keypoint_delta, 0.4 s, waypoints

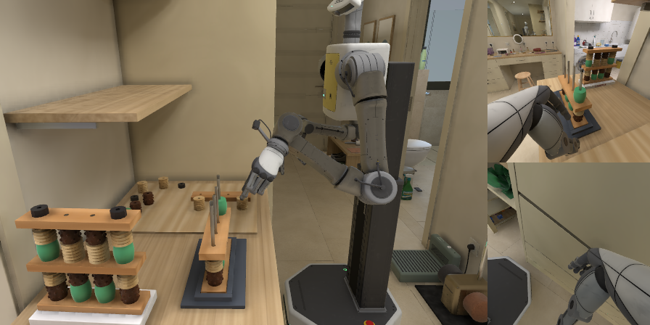R 250 558 1603, 38 93 0, -93 38 0, 104, tips 9 -10 133, 25 112 135, 7 113 135, -11 113 131. L -2 374 870, -54 84 6, 7 -3 100, 23, tips 14 -23 134, 16 -78 135, 7 -46 78, -11 -45 68. Base. Camera 1400, 0 31 95, 100 1 0

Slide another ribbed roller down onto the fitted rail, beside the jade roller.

R500500500i500500500m500500500r500500500 L520536657494499478507500487t500500500i500500501m500499502r500501502 B500500500
